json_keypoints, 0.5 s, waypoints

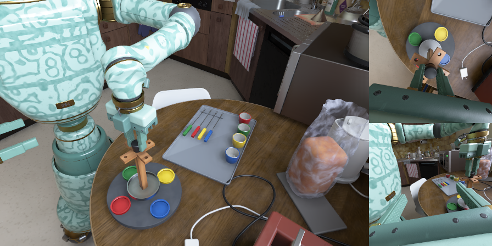R 376 -107 262, -22 97 -7, 97 22 11, 110. L 516 126 227, 0 0 -100, 86 50 0, 26. Base. Camera 938 8 648, -65 41 -64, 52 85 1
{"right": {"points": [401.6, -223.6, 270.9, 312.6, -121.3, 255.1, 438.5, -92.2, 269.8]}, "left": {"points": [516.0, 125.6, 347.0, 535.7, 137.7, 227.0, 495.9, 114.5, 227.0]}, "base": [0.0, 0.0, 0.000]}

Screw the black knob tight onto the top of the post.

{"right": {"points": [401.4, -223.7, 270.8, 312.5, -121.4, 255.1, 438.3, -92.4, 269.8]}, "left": {"points": [515.6, 124.1, 348.4, 524.6, 119.8, 228.4, 507.3, 129.9, 228.4]}}
